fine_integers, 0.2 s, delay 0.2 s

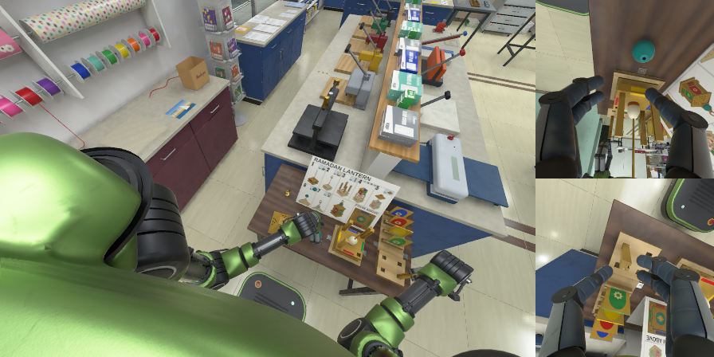R 429 -484 165, 0 0 -100, -45 89 0, 32, tips 0 -25 145, 12 24 146, -12 24 146. L 427 -75 141, 3 -41 -91, 99 12 -2, 55, tips 0 37 145, 12 -36 147, -12 -36 146. Base. Camera 96 29 984, 50 24 -83, 43 -90 0
42915,-48395,16522,7349,-30538,28,3168,0,-2479,14529,1151,2402,14636,-1151,2397,14645,42728,-7487,14143,18613,21073,-4213,5511,0,3657,14495,1152,-3567,14651,-1152,-3560,14643,0,0,0

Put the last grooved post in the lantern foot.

42888,-48347,13114,7352,-30540,42,3187,0,-2471,14533,1152,2360,14631,-1151,2486,14664,42742,-7489,14143,18611,21072,-4216,5539,0,3682,14497,1152,-3602,14655,-1152,-3523,14637,5,-4,1
